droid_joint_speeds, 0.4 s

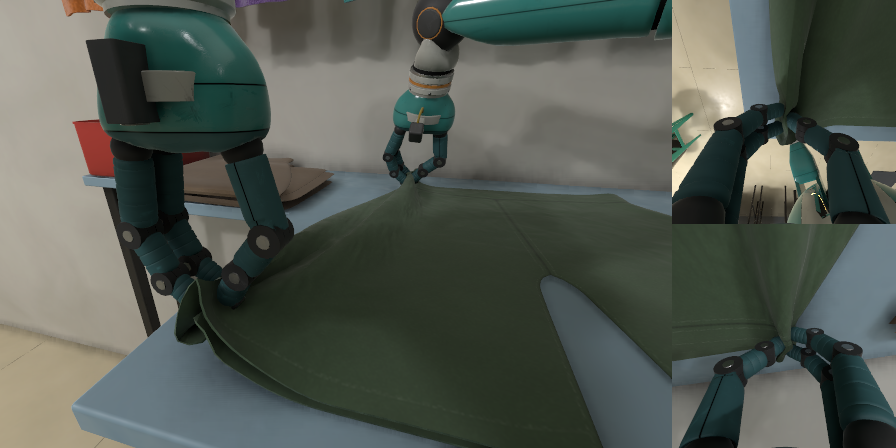R joints 95 52 -61 72 64 -77 -23, 703 -226 810, 36 -6 -93, 41 90 10, 0, tips 0 -7 144, 12 12 144, -12 9 148. L joints 108 47 -76 123 -91 86 -15, 369 38 830, -3 0 -100, -41 -91 1, 0, tips 0 10 144, 12 -7 145, -12 -6 146. Torso joints 384. Base. Head -8 23. Camera 187 -14 944, 91 -14 -39, -15 -99 0

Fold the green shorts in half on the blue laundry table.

[-0.01, 0.10, 0.04, 0.16, -0.02, -0.01, 0.07, 1.00, 0.000, 0.000, 0.000, 0.000, 0.000, 0.000, 0.000, 0.000, 0.000, 0.15, -0.07, 0.12, -0.09, 0.27, 0.13, 0.01, 1.00, 0.000, 0.000, 0.000, 0.000, 0.000, 0.000, 0.000, 0.000, 0.000, 0.000, 0.000, 0.000, 0.000, 0.00, 0.00]
